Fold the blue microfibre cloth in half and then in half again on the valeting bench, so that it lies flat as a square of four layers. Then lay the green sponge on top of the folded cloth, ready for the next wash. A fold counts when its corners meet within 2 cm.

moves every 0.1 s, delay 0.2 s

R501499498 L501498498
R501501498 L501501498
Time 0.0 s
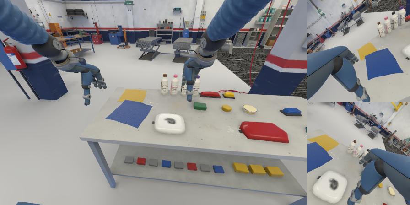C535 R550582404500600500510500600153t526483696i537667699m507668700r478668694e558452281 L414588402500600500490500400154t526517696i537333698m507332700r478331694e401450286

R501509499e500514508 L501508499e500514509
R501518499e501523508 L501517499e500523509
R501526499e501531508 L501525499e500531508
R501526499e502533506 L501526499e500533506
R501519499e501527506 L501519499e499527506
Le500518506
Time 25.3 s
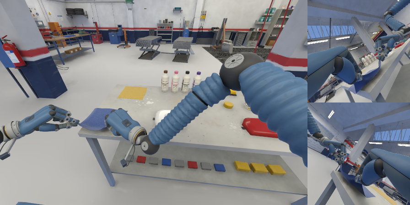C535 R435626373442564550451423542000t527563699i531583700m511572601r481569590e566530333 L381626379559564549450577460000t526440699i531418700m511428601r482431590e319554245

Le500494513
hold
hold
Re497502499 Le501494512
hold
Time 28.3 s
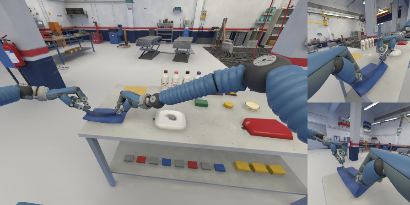C535 R442624405437578496454467582000t526563699i531583700m511572601r481569590e586535333 L385624414555583493446529421000t526440699i531418700m511428601r482431590e334552293

R509522527484502502500 L506518532484499503500
R508521524487502502500 L506518527487500503500
R507520520491502502500 L505518521492500503500
R506519516 L505519517
R505518512 L505517511498500502500
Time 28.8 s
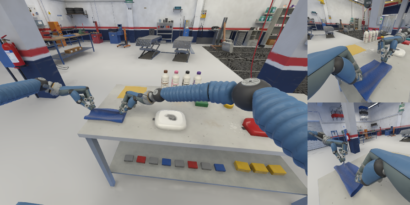C535 R445632414435573479455486588000t527563699i531583700m511572601r481569590e582553333 L387632426553581474446509417000t526440699i531419700m511428601r482431590e355557318

R504515508 L506514505
R503511504 L505508499
L505503494
R503502499
R503500498501500499500 L505497490
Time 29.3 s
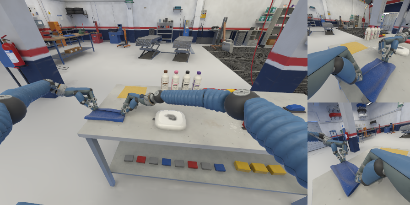C535 R445638418434572478456487589000t527563699i531583700m511572601r481569590e580560332 L387638431553580472446507416000t526440699i531419700m511428601r482431590e372565329

hold
hold
hold
R501498498500500500500 L504495490
hold
L504495490
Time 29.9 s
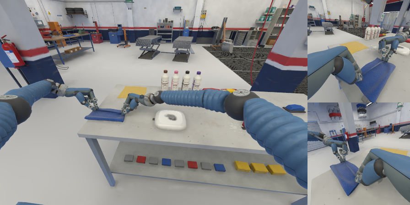C535 R445638419435573479456486589000t527563699i531583700m511572601r481569590e580560332 L387638431552581472445506416000t526440699i531419700m511428601r482431590e372565330

hold
hold
hold
R501498498
hold
hold
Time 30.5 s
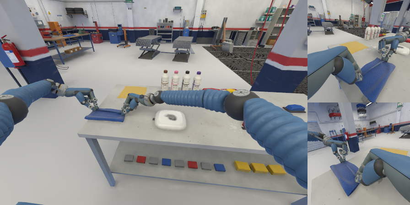C535 R445638419434572479456486589000t527563699i531583700m511572601r481569590e580560332 L387638431552581472445506417000t526440699i531419700m511428601r482431590e371564329

hold
L504495491
Rt503530488i505471488m500500501r500500501 Lt504467488i505528488m500500501r500501501
Rt502513494i502491496m500499507r501498507 Lt502484494i502510495m500501507r500503506
Rt500490499i499511500m500499509r501496512 Lt501505498i498485501m500501509r500504512
Rt499483499i496518500m500497513r501496515 Lt500514499i496479501m500503513r500500511
Rt500481500i496522499m500499512r500499509 Lt501517500i497479499m500501512r500501509
Rt500489501i498513500m500500504r500500504 Lt500511501i499489499m500502506r500501505
Rt500497501i499504500m499501503r500500501 Lt500503501i500497500m500499503
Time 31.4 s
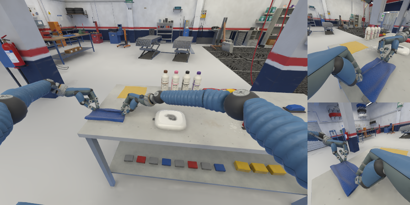C535 R445638419435573479456486589005t526551697i529597700m511569614r482564604e580560332 L387638431552581472445506416006t526448697i529401701m511431614r482434603e370564329

Rt500501500i500499500
R502497498 Lt500499500i500501500
R503497498 L505496490
R505497499i500499500
R506497499 L505495490
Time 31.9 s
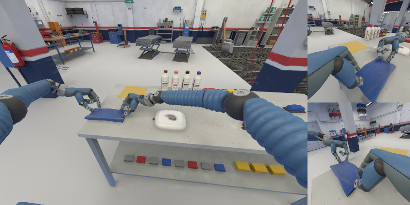C535 R446638418435573479456486589015t526546698i528605700m510570619r482564606e580560332 L387638431552581472445506417015t527454698i529396700m511430619r482435606e370564328

R505495498 L504493492
R505492497 L504490494
R505486498 L503485494
R506480499 L502478495
R509473499 L500471494
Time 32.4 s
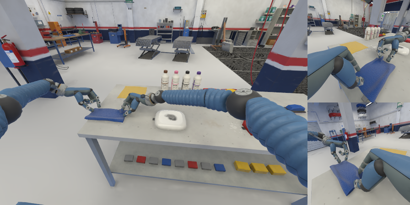C535 R447637418434573479456486589015t526546698i528605700m510570619r482564606e582559332 L387636431552581472445506417015t527454698i529396700m511430619r482435606e368562327

R514466499 L497467494
R515467498 L499473492
R511476497 L501482492
R506487497
L503496493500500499500
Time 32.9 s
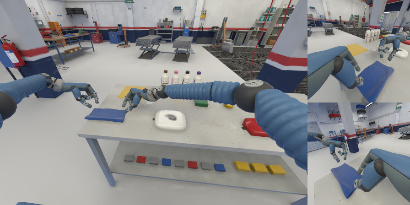C535 R451626419434573479457486589015t526546698i528604700m510570619r482564606e587549333 L385627431552581472445506417015t527454698i529396700m511430619r482435606e365557326

hold
hold
L506496491
hold
Ri500499500
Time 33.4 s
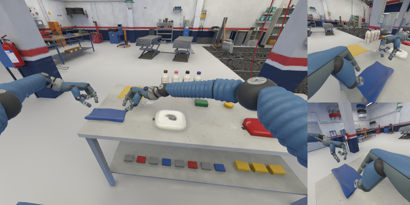C535 R452626418435573479456487589015t526546698i528604700m510570619r482564606e587549332 L385627431552581472445507416015t527454698i529396700m511430619r482435606e369558328

hold
hold
R507494500500501499500t500496500i500504500 L503497492503500501500t500504500i499497500
R513491501500502499500t500488501i499512500 L503497490506500501500t500509500i499491500
R519487502500503498500t500480500i499520499m499500501 L501496488508501501500i499492500
R524484502500504498500t500476500i499524500 L499495486510501500500i499495500
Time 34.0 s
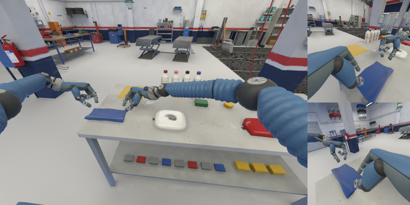C535 R452625418435573479456487589018t526543698i529606700m510570619r482564606e588547332 L385627431552581473445507417018t527456698i528394700m511430619r482435606e365557326

R536477505500506497500t500481500i499518500 L496496485515502500500
R550472509499508495500 L494498483520504499500t500501500
R561470511499509494500m501500500 L491498481524505499500e465512461
R567472511498509494500i499501500 L491498479526505499500e468514464
R570481512498509494500 L490500479526505499500e473518465
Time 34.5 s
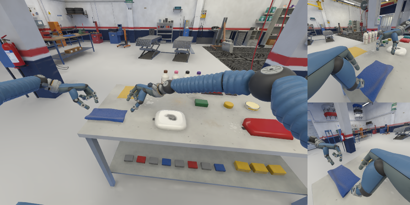C535 R465618421436575484463488592060t526516698i527634700m509570620r482564606e597532330 L384627428550585485442521421028t526463698i527388700m511430619r482435606e348554311

R572488513498510493500 L491501480526505499500
R573494514498510493500 L491504481526506499500
R573497514498510493500 L492508483525506499500
R574497514498510493500 L493511486525506499500
R574497514498510493500 L495514489525506498500
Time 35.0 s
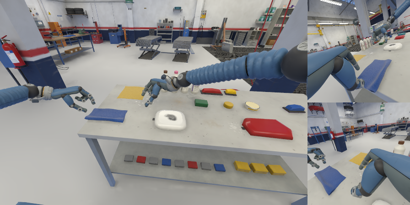C535 R491613427440579492476492597061t526515698i526634700m510570620r482564606e607517325 L380629423550586512436546438029t526463698i527388700m511430619r482435606e336559295

R574498513498510493500 L496516491525506499500
R573497514498510493500 L498518492525506499500
R573497514498510493500 L499518493525506499500
R573497514498510493500 L500519494525506499500
R573498513498510493500 L501519495524506500500
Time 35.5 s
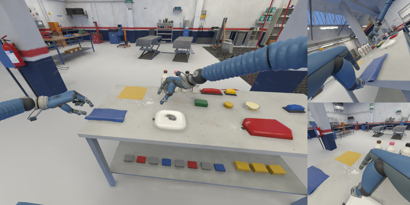C535 R520613434445583498489496599061t526515698i526634700m510570620r482564606e614508319 L378635420553577536433564462029t526463698i527388700m511430619r482435606e334567290

R573498514498511493500 L502519495524506500500
R574498514498511493500e502494496 L503519496524506500500
R573497514498511493500e501496498 L505518496524506500500
R573498514498511493500 L508516497520505500500
R572498514499511493500 L512513498516504500500
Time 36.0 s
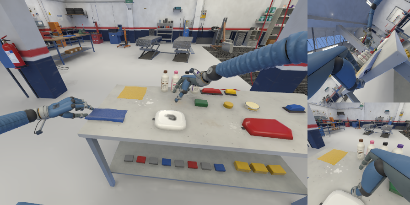C535 R548613440451587503503498600061t526515698i526634700m510570620r482564606e618502315 L378641420557561555432572491029t526463698i527388700m511430619r482435606e339578293

R572500514499511493500 L515508500
R572506513499510493500 L517505501
R571513513499510493500 L516501502501501501500
R567520513499508494500 L514500502
R560523511 L512498501
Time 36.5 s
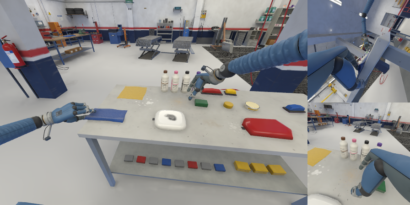C535 R575614446459591507517500599061t526515698i526634700m510570620r482564606e620502313 L382646421560550563432573507029t526463698i527388700m511430619r482435606e343584296

R551523510 L508498500
R541519507 L506497499
R531514504
R519508502 L502497498
hold
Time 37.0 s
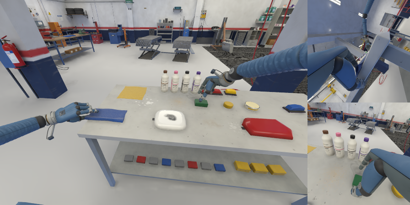C535 R596622451463593508522501597061t526515698i526634700m510570620r482564606e626512314 L385646422560551562431572507029t526463698i527388700m511430619r482435606e343584296

hold
hold
hold
R501504499 L500495499t500499500i500502500
R502511499500499500500 L499492499i500505500
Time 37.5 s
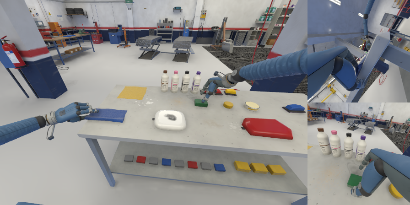C535 R600624452464593509523500597061t526515698i526634700m510570620r482564606e627514315 L385646422560551562431572507029t526464698i527388700m511430619r482435606e343584296

R503520500500498500500 L498489499
R504526501 L498488498i500505500
R505527501 L498488498i501505500
R504525501501499500500t500504500i500496500 L497488498i501505500
R503519500t500512500i500489500 L497488498i501505500
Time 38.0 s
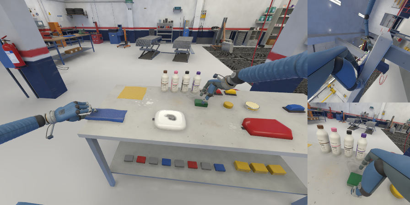C535 R600629452464593508521500598061t526515698i526634700m510570620r482564606e627518316 L385644422560551562431572507026t526463698i528392700m511430619r482435606e342583296

R502514499i500489500 L498488498i500505500
R502508499t500510500i500488500 L499488498i500505500
Rt500509500i501488500 L499488499i500505500
Rt500509500i500494500 L498488499i501505500
Rt500508500i500494500 L498488499i501505500
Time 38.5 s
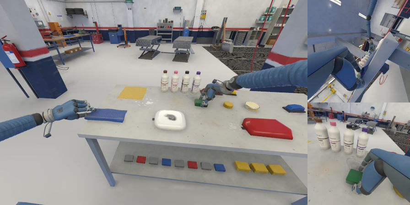C535 R601638453464593508520500598041t526528698i526620700m510570620r482564606e628526317 L383640422560551562431572507021t526463698i529401700m511430619r482435606e340580294

Ri500495500 L500492498i501505500
Rt500507499i501492499m500501499 L503496498i500505500
Rt501518496i502481496m500500496r500501496 L505499498i500505500e507509506
Rt502523495i503476495m500499495r500500495 L506501498i500505500
Rt501516497i502484497m500499495r500500495 L507501498i501505500
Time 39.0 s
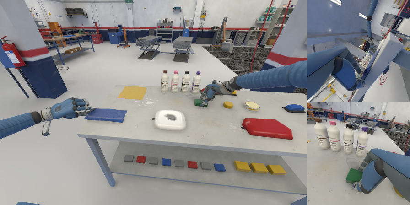C535 R601638453464593508520500598029t526536698i527613700m511570619r482565606e628526317 L383638422560551562431572507017t526463698i530409700m511430619r482435606e339579294

R501498498t500508499i501492499m500500495r500500495 L507500498i501506500
Rt500504500i500496500m500500495r500500495 Li501506500
Rt500503500i500497500m500500495r500501496 L504496498t500495499i500502499
Rt500503500i500497500m500500495r500501496 L504491498t500487498i501508497m500500498r500500498
Rt500503500m500501496r500501497 L506485497t500494500i500501500m499500500r500500501
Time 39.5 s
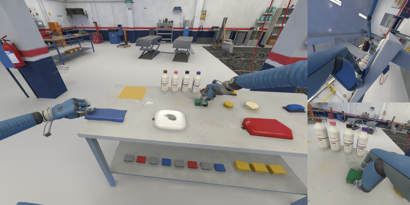C535 R601637453464593508520499598018t527543698i528606699m511569610r482565597e628525317 L385638422560551562431572507013t526463698i531417700m511430619r482435606e339580293

Ri500497500m500502499r500501499 L510478497t501494499i501503499m500500499r500500499
R501498498t500504499m500501502r500500502 L512472497t501496500i501503500m500500498r500500498
R500494498m500500505r500500504 L514468497t501492499i500504499m500500497r500500496
R501488498m500500506r500499505 L512469497t501494500i500501500m500500497
R500477498t501504500m500500505r500499504 L509477497t500494499m500500497r500500497
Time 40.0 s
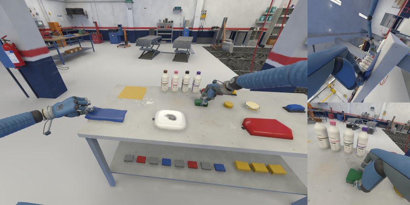C535 R601637453464593508520500598022t526541698i527609701m511570607r482566596e628525317 L387632421559551562431572506000t527452697i532425698m511430617r482435604e336576290

R500467498i501496499m500500504r500499504 Lt501493499i501504499m500500497r500499498
R500459498m500500503 Lt501493498i501505498r500499498
R500456498t500504499m500500503r500500502 Lt501493499i501506498m500500498
R500466499r500500502 Lt501491498i501506498r500500498
R501479499m500500502 Lt501490498i501506498m500500498
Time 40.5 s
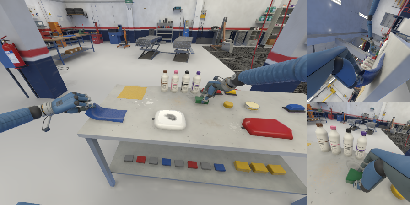C535 R601628453464593508521499598023t526540699i528609701m511570614r482565602e628517315 L390626421559551562431572506000t527451697i532425698m511430613r482434600e334573288

Lt501489497i501508497
Rr500500501 Li501509496r500500499
Lt501488497m500500499
Rm500500501 Lt501488497i502511496r500499499
Lt501488497i502513495m500499498r500499499
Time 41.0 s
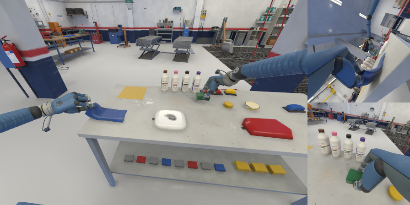C535 R601622453464593508520500598024t526540698i528609701m511570616r482565604e628515314 L390626421560551562431572507000t527448697i532423698m511430611r482434598e334573288

Lt501487497i502514495r500499498
R500498498 Lt501485496
Li503515494m500500499
Lt502483495r500500499
Li503516493m500500498
Lt501482495i502517493r500500499
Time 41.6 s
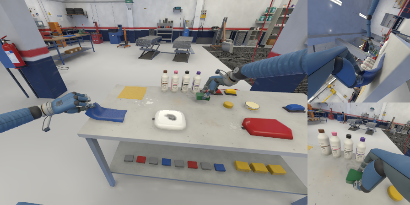C535 R601621453464593508520499598024t526540698i528609701m511569617r482565604e628514314 L390626421560551562431572507000t527448697i532423698m511429608r482433596e334573288

Lt501481494i502518492r500500499
Lt502481494i504519492m500500499
R501498498 Lt502479494i504520492r500499499
Li502521491m500500498r500499499
Lt501478493r500499498
Lt503477493i503522490
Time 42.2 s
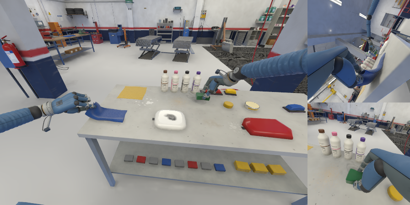C535 R601621453464593508520499598024t526540698i528609701m511569617r482565604e628514314 L390626421560551562431572507000t526447697i533424698m511429606r482432594e334573288

Lt502476492i500522490m500499499
Lt502475492i501523489
Lt504475492i504524489m500500499r500500499
Lt504474491i505525488m500500499
Li505526488m500500498
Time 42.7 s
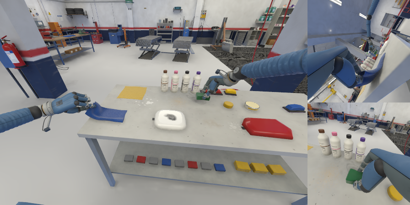C535 R601621453464593508520499598024t526540698i528609701m511569617r482565604e628514314 L390626421560551562431572507000t525447697i532423698m511428604r482432592e334573288

Lt504473491i505528487r500499499
hold
hold
Lr500500499
hold
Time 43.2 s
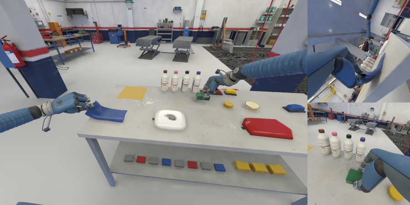C535 R601621453464593508520499598024t526540698i528609701m511569617r482565604e628514314 L390626421560551562431572507000t525447697i532423699m511428602r482431591e334573288

hold
hold
hold
hold
hold
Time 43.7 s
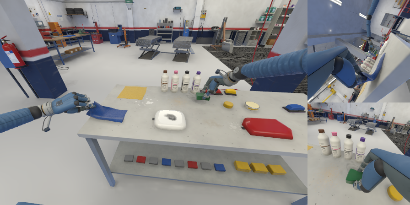C535 R601621453464593508520499598024t526540698i528609701m511569617r482565604e628514314 L390626421560550562432573507000t525446697i533423699m511428602r482431590e334573289

hold
hold
hold
hold
R490493494 L506493498501500505500
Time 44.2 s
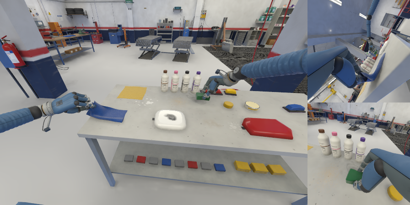C535 R601621453464593508520499598024t526540698i528609701m511569617r482565604e628514314 L390626421560551562431572507000t525446697i533423698m511428602r482431590e334573288

R478488490 L512487498501500510500
R462481484500499500500 L521481497502500517500
R452476480500498500500 L528479496502500522500
R445477478 L533481495503500525500
R441480477 L537485495503500526500
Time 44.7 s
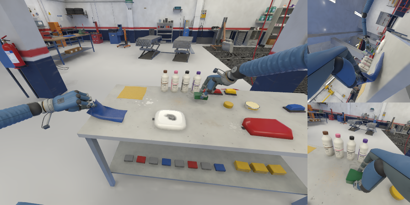C535 R592617449463593508520499598024t526540698i528609701m511569617r482565604e624506313 L394623421552558563422562508000t525446697i533423699m511428602r482431590e331566285

R439487477499498500500 L539490495503500526500
R437493476499497500500 L540492495503500525500
R437497475 L540494495503500525500
R437499475499497500500 L541494495503500525500
R437499475 L541495495503500526500e509482521
